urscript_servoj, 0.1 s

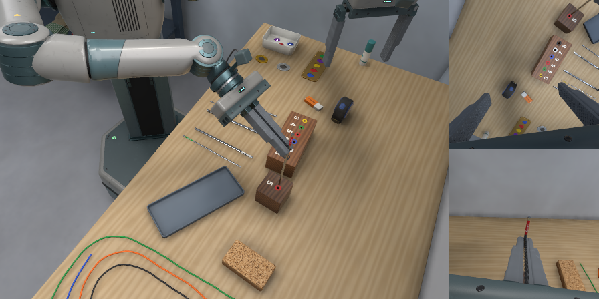R joints 102 -14 -97 84 -141 56 -98, 644 385 222, 68 58 -45, 65 -76 0, 4. L joints -9 119 18 92 119 -96 10, 473 583 304, 0 0 -100, 0 -100 0, 128. Torso joints 643. Camera 1047 192 816, -57 9 -82, 14 99 1
servoj([1.7725, -0.2475, -1.6994, 1.4651, -2.4690, 0.9744, -1.7043]) # right
rq_move(248) # right
servoj([-0.1635, 2.0747, 0.3174, 1.5999, 2.0720, -1.6711, 0.1792]) # left
rq_move(0) # left
set_torso([0.643])

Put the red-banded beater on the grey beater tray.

servoj([1.7746, -0.2505, -1.6907, 1.4584, -2.4414, 0.9935, -1.6971]) # right
rq_move(255) # right
